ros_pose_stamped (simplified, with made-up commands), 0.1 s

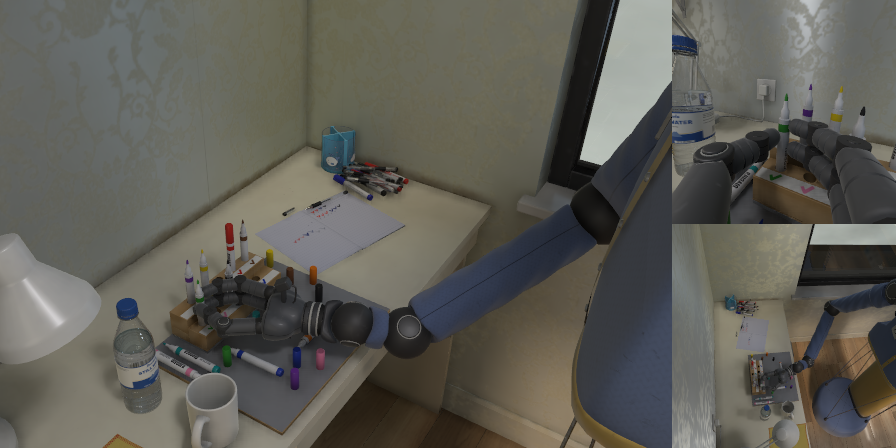R 796 -73 97, 95 32 -1, 32 -95 1, 9, tips 0 -16 177, 15 15 179, -15 15 178. Base. Camera 151 670 922, 39 -74 -56, -87 -48 3
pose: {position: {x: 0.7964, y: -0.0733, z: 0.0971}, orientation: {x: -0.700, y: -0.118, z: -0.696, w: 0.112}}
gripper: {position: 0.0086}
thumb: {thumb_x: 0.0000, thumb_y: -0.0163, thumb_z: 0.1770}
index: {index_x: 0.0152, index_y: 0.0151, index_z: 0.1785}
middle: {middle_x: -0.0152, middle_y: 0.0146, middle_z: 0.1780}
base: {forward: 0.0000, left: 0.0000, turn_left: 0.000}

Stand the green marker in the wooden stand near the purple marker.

pose: {position: {x: 0.7964, y: -0.0728, z: 0.0934}, orientation: {x: -0.700, y: -0.118, z: -0.696, w: 0.112}}
gripper: {position: 0.0000}
thumb: {thumb_x: 0.0000, thumb_y: -0.0138, thumb_z: 0.1765}
index: {index_x: 0.0152, index_y: 0.0123, index_z: 0.1778}
middle: {middle_x: -0.0152, middle_y: 0.0121, middle_z: 0.1773}
